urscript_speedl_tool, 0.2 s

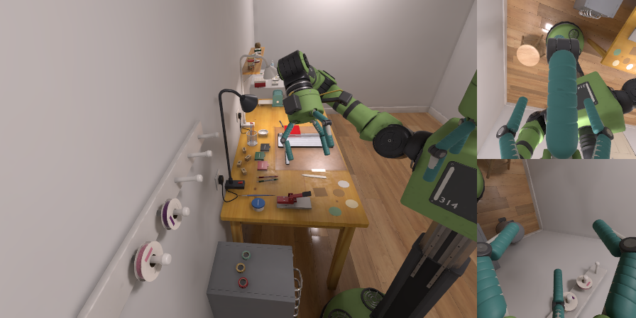R 154 316 448, 13 67 -73, 28 -73 -62, 102. L 313 242 268, 0 100 0, -61 0 79, 102. Camera 1731, -5 57 82, 100 8 0

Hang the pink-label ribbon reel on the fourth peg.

speedl(in_tool([-0.171, -0.008, 0.117, -0.96, -0.37, 0.40]), a=5) # right
rq_move(0) # right
speedl(in_tool([0.000, 0.000, 0.000, 0.00, 0.00, 0.00]), a=5) # left
rq_move(0) # left
